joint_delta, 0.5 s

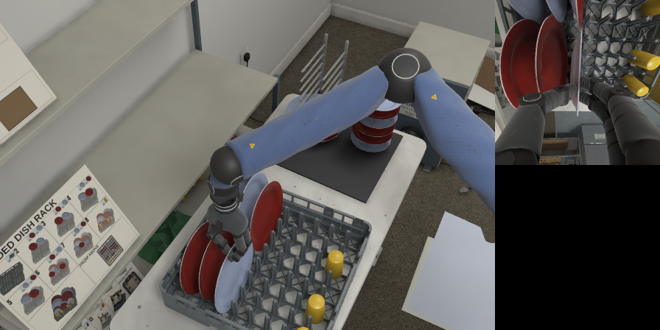R joints 110 10 -118 89 -63 26 -30, 780 74 986, -10 5 -99, -94 -34 8, 0, tips 0 -12 175, 15 10 179, -15 11 178. Torso joints 719. Base. Camera 168 545 2219, 50 -43 -75, -67 -74 -1

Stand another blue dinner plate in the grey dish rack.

R516518523498470533549532t500484501i500517499m500516500 B500500500
